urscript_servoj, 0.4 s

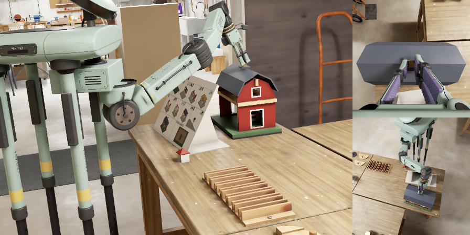R joints -28 116 -83 49 -96 99 57, 671 540 310, 40 14 -91, 32 -95 0, 16. Torso joints 612. Base. Camera 608 -1505 614, -12 96 -26, 99 11 -7
servoj([-0.4920, 2.0246, -1.4568, 0.8584, -1.6740, 1.7246, 1.0020])
rq_move(222)
set_torso([0.612])
set_base([0.000, 0.000, 0.0000])

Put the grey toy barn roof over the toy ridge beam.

servoj([-0.4760, 2.0139, -1.4567, 0.8948, -1.6742, 1.7156, 1.0237])
rq_move(254)
